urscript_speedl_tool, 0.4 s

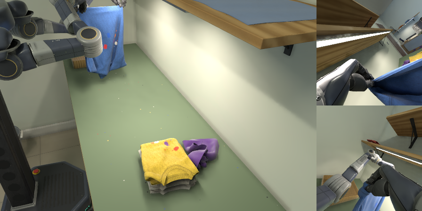R -422 333 1380, -7 81 59, 29 -55 79, 0, tips 11 43 125, 20 51 126, 3 53 126, -13 47 122, -27 49 110. L -210 333 1508, 51 75 -43, -57 67 49, 0, tips 14 -39 126, 21 -51 126, 3 -48 126, -13 -47 122, -28 -49 109. Base. Camera 1563, 1 56 83, 100 -1 0

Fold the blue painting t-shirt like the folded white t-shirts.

speedl(in_tool([0.000, 0.000, 0.000, 0.00, 0.00, 0.00]), a=5) # right
rq_move(254) # right
set_thumb([0.000, 0.000, 0.000]) # right
set_index([0.000, 0.000, 0.000]) # right
set_middle([0.000, 0.000, 0.000]) # right
set_ring([0.000, 0.000, 0.000]) # right
set_little([0.000, 0.000, 0.000]) # right
speedl(in_tool([0.000, 0.000, 0.000, 0.00, 0.00, 0.00]), a=5) # left
rq_move(255) # left
set_thumb([0.000, 0.000, 0.000]) # left
set_index([0.000, 0.000, 0.000]) # left
set_middle([0.000, 0.000, 0.000]) # left
set_ring([0.000, 0.000, 0.000]) # left
set_little([0.000, 0.000, 0.000]) # left
set_base([0.000, 0.000, 0.000])
